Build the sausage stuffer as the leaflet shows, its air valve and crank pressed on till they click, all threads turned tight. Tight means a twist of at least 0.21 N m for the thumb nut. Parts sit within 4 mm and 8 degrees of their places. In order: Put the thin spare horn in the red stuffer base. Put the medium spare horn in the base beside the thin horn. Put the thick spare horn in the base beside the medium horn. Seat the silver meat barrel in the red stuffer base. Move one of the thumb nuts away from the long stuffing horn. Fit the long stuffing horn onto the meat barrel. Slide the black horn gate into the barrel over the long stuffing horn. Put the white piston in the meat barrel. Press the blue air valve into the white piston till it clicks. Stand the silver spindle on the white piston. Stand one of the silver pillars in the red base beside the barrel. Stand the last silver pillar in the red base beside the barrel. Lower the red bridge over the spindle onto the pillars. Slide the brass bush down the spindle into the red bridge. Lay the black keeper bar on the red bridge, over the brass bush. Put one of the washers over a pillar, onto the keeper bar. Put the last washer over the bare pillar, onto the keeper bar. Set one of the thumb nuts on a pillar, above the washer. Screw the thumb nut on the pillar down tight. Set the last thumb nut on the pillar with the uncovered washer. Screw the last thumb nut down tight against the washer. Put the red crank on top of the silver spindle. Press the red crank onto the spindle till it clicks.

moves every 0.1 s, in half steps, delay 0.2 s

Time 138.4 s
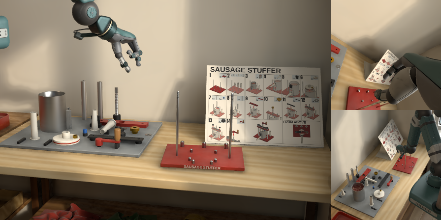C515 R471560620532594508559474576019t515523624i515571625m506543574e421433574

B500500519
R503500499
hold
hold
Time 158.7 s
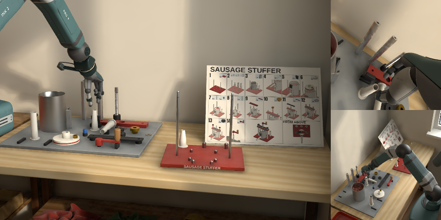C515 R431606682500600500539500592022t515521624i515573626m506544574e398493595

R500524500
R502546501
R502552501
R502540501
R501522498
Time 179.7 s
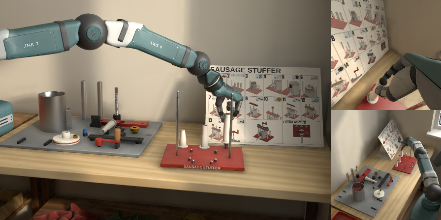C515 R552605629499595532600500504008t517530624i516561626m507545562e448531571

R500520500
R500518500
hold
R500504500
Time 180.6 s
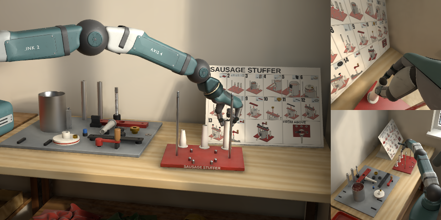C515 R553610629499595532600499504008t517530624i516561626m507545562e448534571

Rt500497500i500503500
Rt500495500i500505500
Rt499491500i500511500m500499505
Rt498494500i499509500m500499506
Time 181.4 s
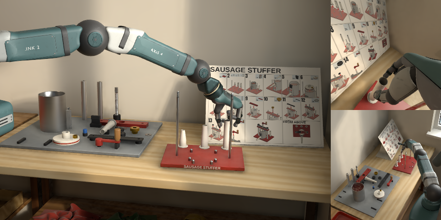C515 R553610628499595532600500504022t516521624i515572626m507544568e449534571

Rm500500502
Rm500500502
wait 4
R501500498
R501500496
hold
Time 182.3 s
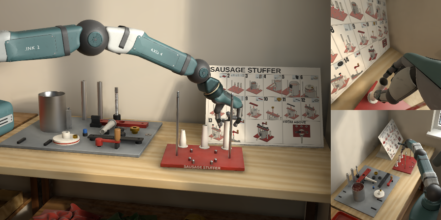C515 R553610629499595532600500504021t515522624i515572626m506543574e448534571

hold
hold
R500484500
R500470500
R500460500
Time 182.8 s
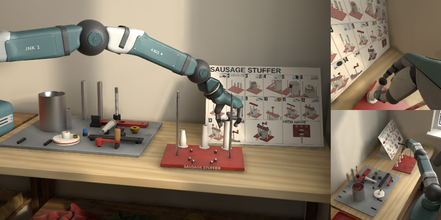C515 R553610628499595532600500504021t515522624i515572626m506543574e449534571

R498466499
R500478500
hold
hold
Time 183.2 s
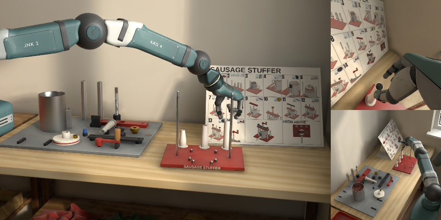C515 R553603628499595532600499504021t515522624i515572626m506543574e448530570

hold
hold
hold
R499498502
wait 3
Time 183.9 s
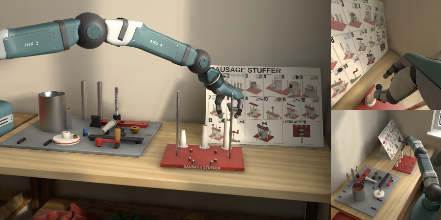C515 R553603628499595532600500504021t515522624i515572626m506543574e448530570

Rt500498501i500503500m500500501
Rt499485501i500518498m499503509
Rt499465498i501537493m498527535
Rt499453487i503544487m496565538
Rt500457482i505537486m499580523
Rt499473483i504524487m500559502
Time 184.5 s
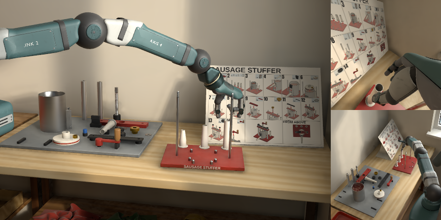C515 R553603628499595532600500504034t515514626i515582625m506545580e448529570

Rt501488490i504512492m501528494
Ri502505496m500511495
Rt501499498
R497486503499498502500t500508507i500488510m500489509
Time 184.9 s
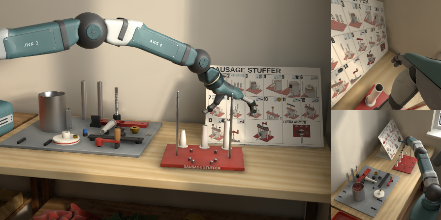C515 R553603628499595532600500504096t514465608i520628608m504624611e448529570

R494458506497496503500t500512509m500488509
R483436522492492506500i500486510m500487509
R463428545489484509500t500509506i500486509m500488508
R443440570488480511500i500487507m500489507
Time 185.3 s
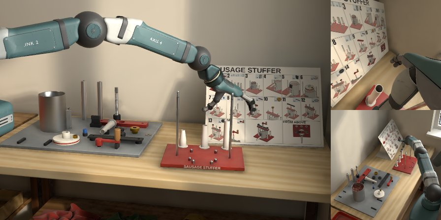C515 R552599629498595531600501505096t515470612i521622615m504621617e447528571

R428462583489478509500t500504502i500486506m500488505
R420482584489476509500t500503502i500486503m500487502
R416490583489476507500t500504503m500488501
R412492582489476507500t500507504i500487500m500488500
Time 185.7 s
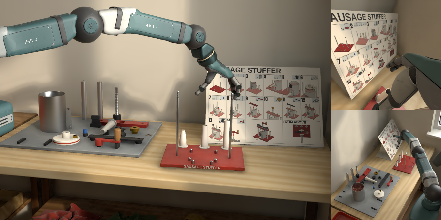C515 R544588639490596524599507515096t515479618i521608623m504609624e444526576

R408494580489476507500t500508504i500488500m500488500
R407494578489476507500t500514504i500488500m500488500
R405494575489476507500t500512502i500488500m500488500
R400494574489476507500t500511501i500488500m500488500
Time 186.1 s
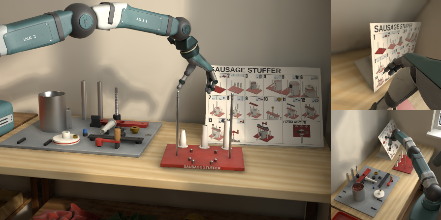C515 R524586657480597513593514533090t515486622i521589625m504592625e438524584

R397494569490476505500t500512500i500489500m500488500
R396496566490476505500t500512500i500495500m500495500
R395494562490476505500t500512500i500497500m500495500
R394494559489476507500t500511500
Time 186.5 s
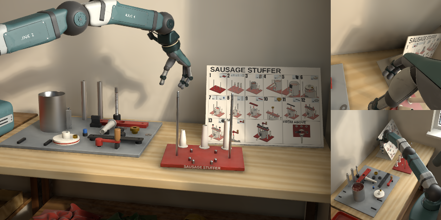C515 R504585671475597502586521547060t515500624i521575625m504577625e431522591

R391494554487476507500t500512500
R388496549488474505500t500501500i500499500
R387494547488474505500t500506499i500495499m500497499
R386494542488474505500t500504500i501500500m500500499
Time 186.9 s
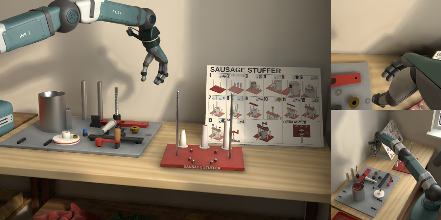C515 R483584683471595490575529559042t515515625i521572625m504572625e423521598

R385496540488474505500i500501500m500501500
R384494535488474505500t500505500i500499500m500499500
R382494530488474505500t501513497i499492498m500496499
R381494526488472505500t500501500i500501500m500501500
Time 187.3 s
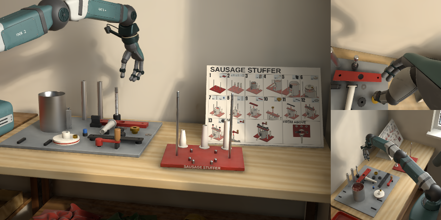C515 R460583691471593477562536570036t515520624i521571625m504571625e414520604

R380496522486472504500m500502501
R381494518486472504500m500503501
R380494515487472502500
R379494511489472503500
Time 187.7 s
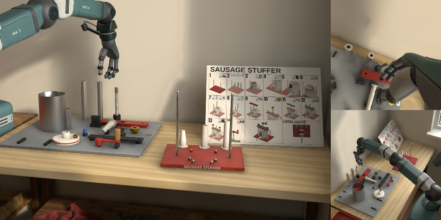C515 R437581696475590464546544577031t515524624i521570625m504571625e404520609

R379496504487472502500
R381500499487472502500
R384510496485472502500
R408526494487476502500
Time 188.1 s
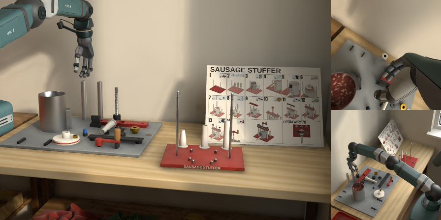C515 R412580698481586452529552580035t515522624i521572625m504572625e394520613

R446544498489484501500
R479544500493492502500
R496526499
hold
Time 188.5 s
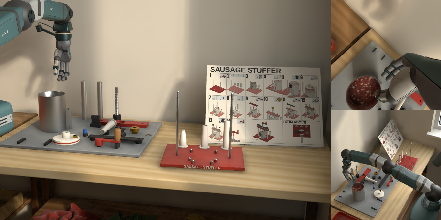C515 R394585697489581442515559579035t515522624i521572625m504572625e385524616

R498498499
hold
hold
R503522499
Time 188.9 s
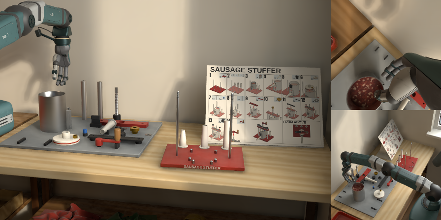C515 R393588697490580441514560579035t515522624i521572625m504572625e385527617

R503544497
R503562499
R502564501
R500556500
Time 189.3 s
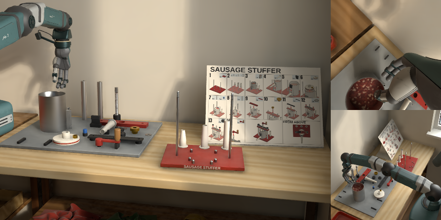C515 R393592697489580441514560579035t515522624i521572625m504572625e385527617

R500540500
R500520500
R500508500
hold
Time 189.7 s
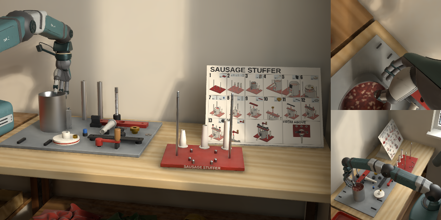C515 R394602697489580440514560578035t515522624i521572625m504572625e385531618

Rt500506500i500496500m500495500
hold
Ri500496500m500495500
Rt500505500i500496500m500495500
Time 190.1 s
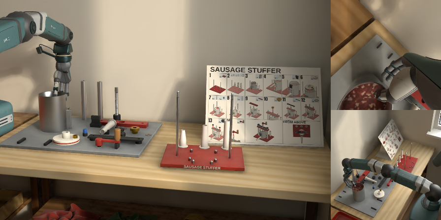C515 R394604697489580441514560579030t515524624i521570625m504570625e385532618

Rt500504500i500496500m500495500
Rt500504500i500496500m500495500
Rt500504500i500496500m500495500
Rt500502500i500496500m500495500
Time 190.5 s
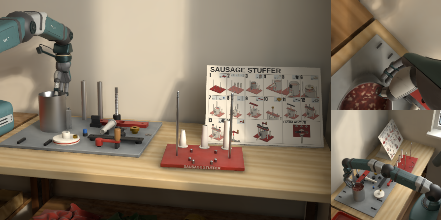C515 R394604697489580441514560579019t515530624i521565625m504563625e385531618

Rt500499500i500496500m500495500
Ri500495500m500495500
Ri500495500m500495500
Ri500495500m500495500
